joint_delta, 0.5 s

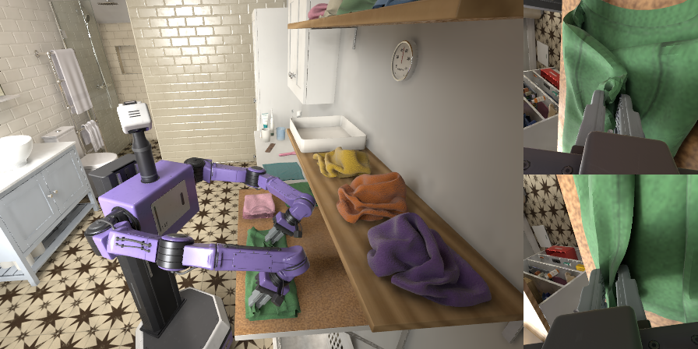R joints 100 6 56 41 4 -148 -27, 552 -166 885, -52 -25 -82, 74 35 -58, 16. L joints 78 28 105 68 59 143 -74, 496 118 890, -58 -28 -76, 69 33 -64, 16. Torso joints 664. Base. Camera 808 -669 1647, -35 81 -47, 93 38 -3

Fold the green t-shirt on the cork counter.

R542564555601371624452500 L522520518568447467550500 B500500500
